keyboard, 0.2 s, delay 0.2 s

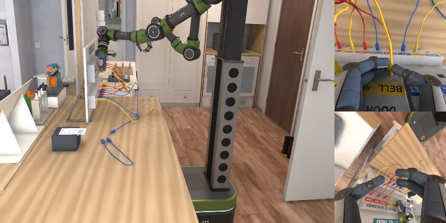R -169 296 2275, -19 94 -29, 83 0 -56, 20, tips 0 -19 130, 12 18 131, -12 18 131. L -388 380 1863, -5 100 0, 7 0 -100, 2, tips 0 10 126, 12 -9 130, -12 -10 131. Base. Camera 1429, 1 31 95, 100 -5 0

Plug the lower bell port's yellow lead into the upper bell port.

L> a1 z21 thumb 0 -1 0 middle 0 0 1
